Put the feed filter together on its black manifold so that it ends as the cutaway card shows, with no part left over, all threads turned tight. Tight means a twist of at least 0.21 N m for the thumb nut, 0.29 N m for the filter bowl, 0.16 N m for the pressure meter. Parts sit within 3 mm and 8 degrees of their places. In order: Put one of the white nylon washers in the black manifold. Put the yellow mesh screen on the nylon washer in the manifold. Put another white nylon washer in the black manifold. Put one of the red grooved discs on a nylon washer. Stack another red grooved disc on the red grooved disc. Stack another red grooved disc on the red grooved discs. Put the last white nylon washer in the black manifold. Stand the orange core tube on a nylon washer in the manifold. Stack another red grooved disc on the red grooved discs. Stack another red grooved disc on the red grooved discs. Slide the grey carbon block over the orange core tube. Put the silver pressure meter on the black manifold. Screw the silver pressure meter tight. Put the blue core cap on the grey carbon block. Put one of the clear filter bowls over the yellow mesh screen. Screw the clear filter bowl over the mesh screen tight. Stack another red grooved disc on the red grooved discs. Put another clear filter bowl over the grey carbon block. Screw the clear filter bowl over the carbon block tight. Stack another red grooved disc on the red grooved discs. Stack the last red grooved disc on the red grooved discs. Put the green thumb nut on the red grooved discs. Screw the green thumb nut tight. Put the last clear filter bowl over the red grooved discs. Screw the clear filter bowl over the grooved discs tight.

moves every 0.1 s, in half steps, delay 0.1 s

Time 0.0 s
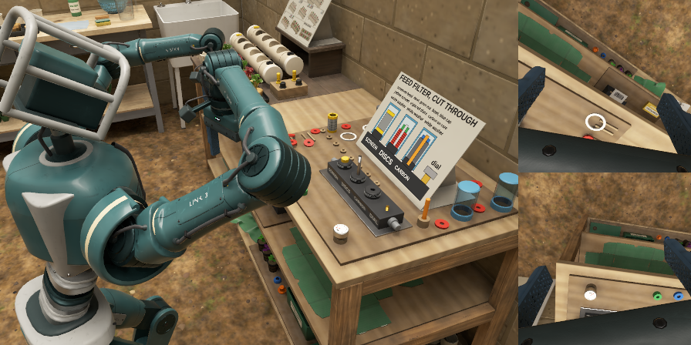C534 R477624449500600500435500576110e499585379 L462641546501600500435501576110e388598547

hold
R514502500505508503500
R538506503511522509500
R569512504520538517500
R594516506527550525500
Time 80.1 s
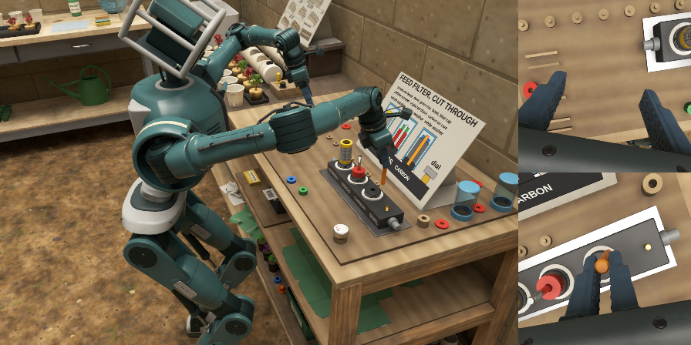C534 R576664504534594506518500402011e510602443 L534651585534594499497500400073e475614647

hold
R499504502500500500500
R500500500
hold
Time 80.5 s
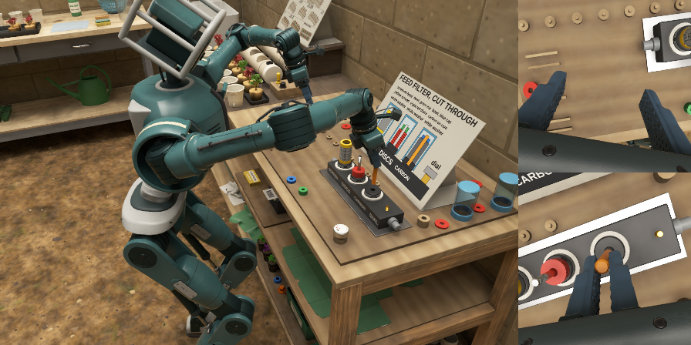C534 R574665506534594507519500402011e510602443 L534651585534594499497500400073e475614647

R500500500
R501508498
R501514498
R501518498
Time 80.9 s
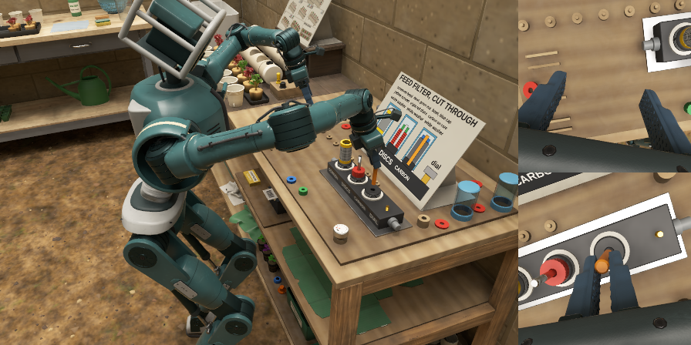C534 R574667506533594507519500402011e510602443 L534651585534594499497500400073e475614647

R500518500
R500518500
R500518500
R500518500
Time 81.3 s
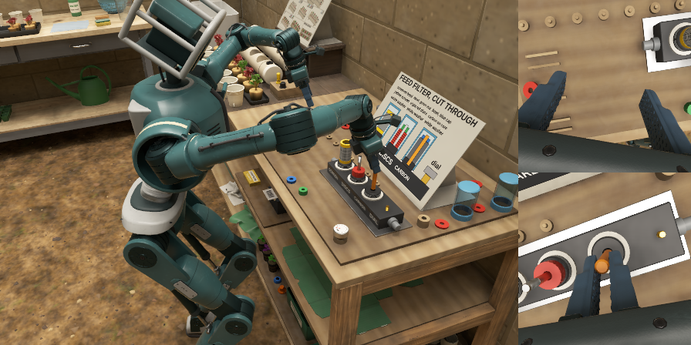C534 R574670505534594507519500402011e511604443 L534651585534594499497500400073e475614647

R500516500
R500510500
R500504500
hold
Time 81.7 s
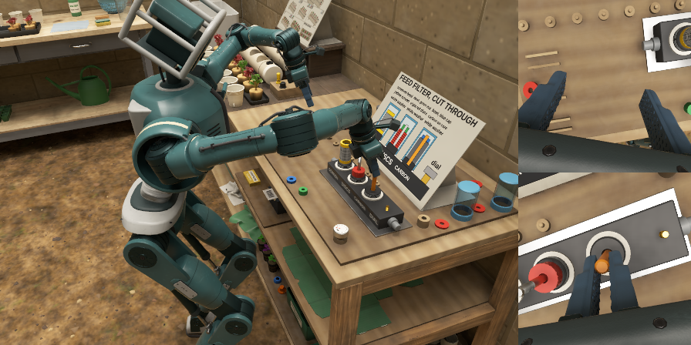C534 R574673506534594507519500402011e511605443 L534651585534594499497500400073e475614647

hold
R500502500
R500506500
R500508500
R500510500
R500500500
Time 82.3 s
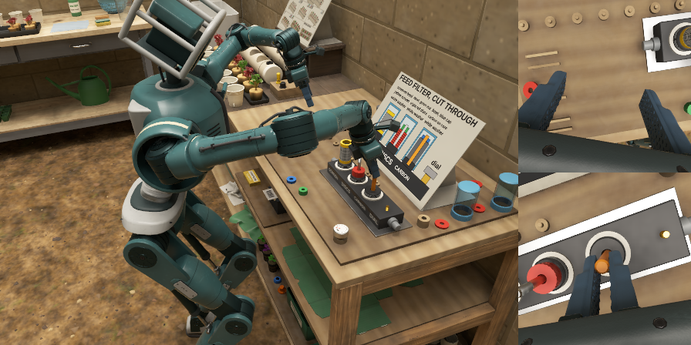C534 R574674506534594507519500402011e511605443 L534651585534594499497500400073e475614647

hold
hold
hold
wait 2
R500500500500500500512
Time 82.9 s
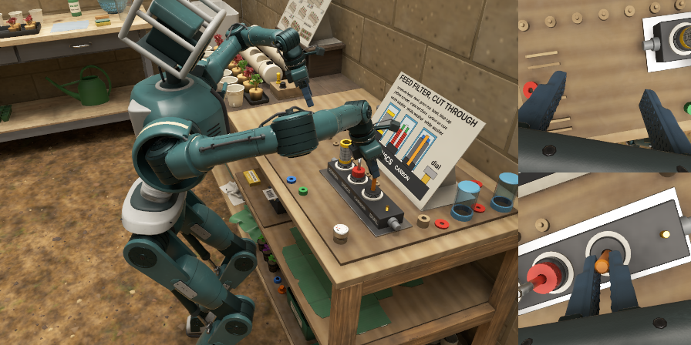C534 R574674506534594507519500402011e511605443 L534651585534594499497500400073e475614647

hold
hold
hold
hold
